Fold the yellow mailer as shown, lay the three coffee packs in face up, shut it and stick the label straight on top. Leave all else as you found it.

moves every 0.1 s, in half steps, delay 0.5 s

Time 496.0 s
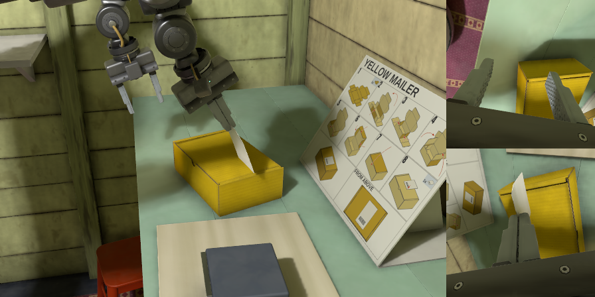C527 R503594468543589518419546465000e472509399 L453604521524597508592474530064e426507566

hold
R502502498500500500500
R500502498
hold
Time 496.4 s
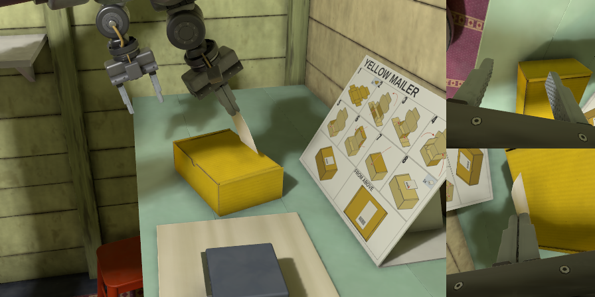C527 R505595489541589521421546459000e466513417 L453604521524597508592474530064e426507566

R498504500
R498512500
R498522500
R498524500
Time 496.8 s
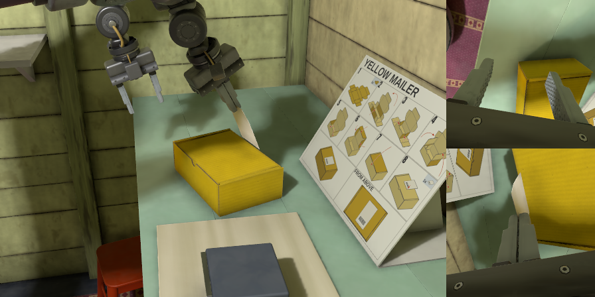C527 R506595492541588522422547458000e465514420 L453604521524597508592474530064e426507566

R496522498
R485524492
R472528485
R466530482
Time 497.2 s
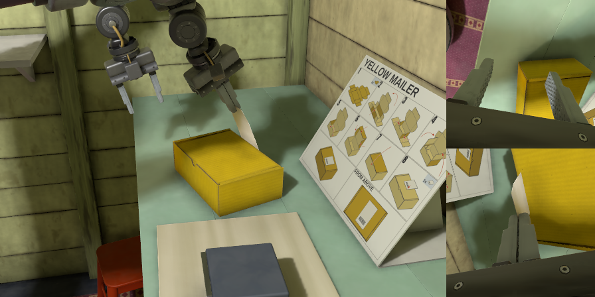C527 R506596492541588522422547458000e465515421 L453604521524597508592474530064e426507566

R468534481
R472538483
R476542486e504514498
R481544490
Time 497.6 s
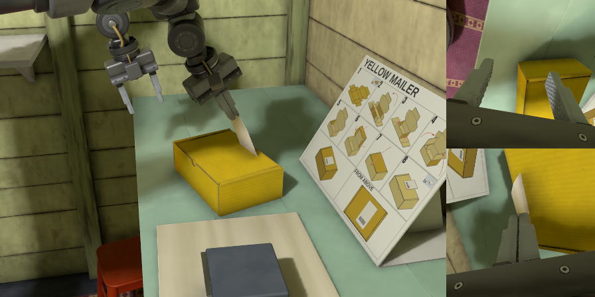C527 R504600492541588522422547458000e465518420 L453604521524597508592474530064e426507566

R485544494 L500502500
R489540495
R494530497
R498520498
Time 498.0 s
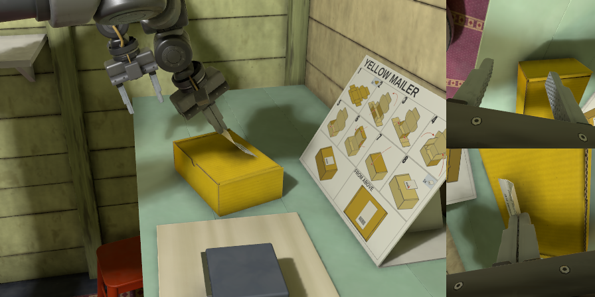C527 R498607488541588522422547458000e467521417 L453604521524597508592474530064e426507566

R500512500500500500527
hold
hold
hold
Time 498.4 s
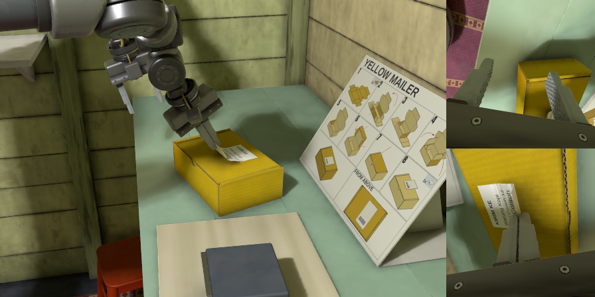C527 R494615487541588522422547458000e467526417 L453604521524597508592474530064e426507566

hold
hold
hold
R496502498
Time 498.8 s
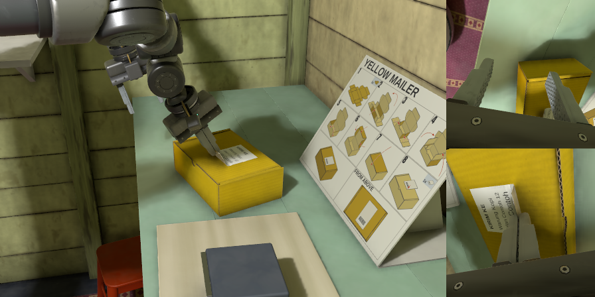C527 R494618486541588522422547458001e467528417 L453604521524597508592474530064e426507566

R491504495
R483504490
R474502485
R466496482
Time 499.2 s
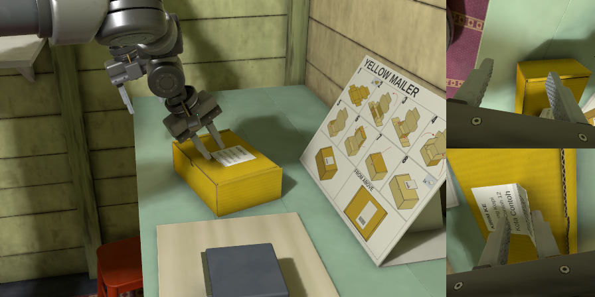C527 R494618486541588522422547458027e467528417 L453604521524597508592474530064e426507566

R464494480
R474494487
hold
hold
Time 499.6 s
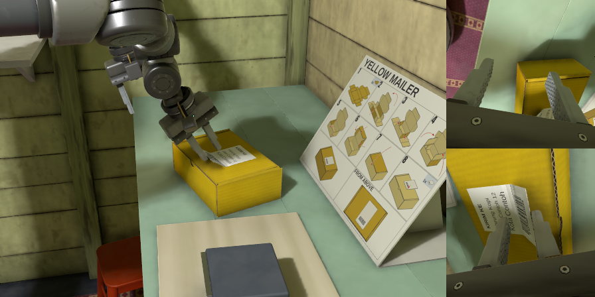C527 R492618485541588522422547458027e468528416 L453604521524597508592474530064e426507566

hold
R515486508500500500473
R530472517e497472510
R543484522
